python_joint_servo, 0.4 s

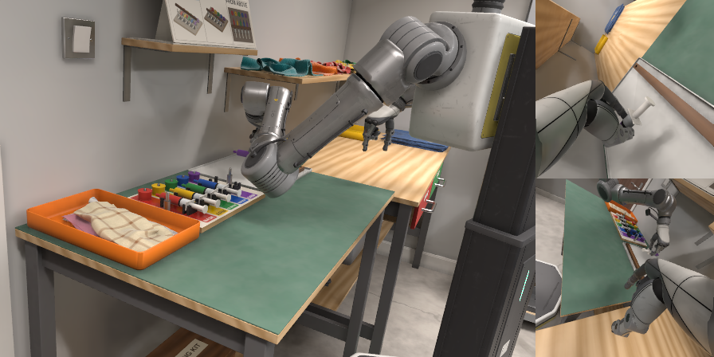R joints 98 80 -143 130 -33 0 99, 408 -223 130, 0 0 -100, 34 94 0, 47, tips 12 8 134, 16 94 136, 7 47 81, -11 43 71. L joints 28 29 -29 112 45 -76 -28, 627 125 79, 27 8 -96, -31 95 0, 8, tips 16 -33 134, 17 -66 135, 7 -49 68, -11 -47 60. Torso joints 757. Base. Camera -400 1083 434, 68 -68 -29, -68 -73 11
right.servo_j([1.715, 1.403, -2.502, 2.262, -0.572, 0.009, 1.732])
right.gripper.move(0.047)
right.move_thumb(0.012, 0.008, 0.134)
right.move_index(0.016, 0.094, 0.136)
right.move_middle(0.007, 0.047, 0.081)
right.move_ring(-0.011, 0.043, 0.071)
left.servo_j([0.493, 0.502, -0.510, 1.949, 0.790, -1.325, -0.490])
left.gripper.move(0.008)
left.move_thumb(0.016, -0.033, 0.134)
left.move_index(0.017, -0.066, 0.135)
left.move_middle(0.007, -0.049, 0.068)
left.move_ring(-0.011, -0.047, 0.060)
torso.move(0.757)
base.move(0.000, 0.000, 0.000)

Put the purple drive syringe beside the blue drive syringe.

right.servo_j([1.714, 1.402, -2.501, 2.262, -0.572, 0.007, 1.732])
right.move_index(0.016, 0.093, 0.136)
right.move_middle(0.007, 0.047, 0.080)
right.move_ring(-0.011, 0.043, 0.072)
left.servo_j([0.411, 0.617, -0.423, 2.072, 0.871, -1.358, -0.491])
left.gripper.move(0.000)
left.move_thumb(0.017, -0.047, 0.130)
left.move_index(0.018, -0.053, 0.131)
left.move_middle(0.007, -0.049, 0.067)
left.move_ring(-0.011, -0.046, 0.060)
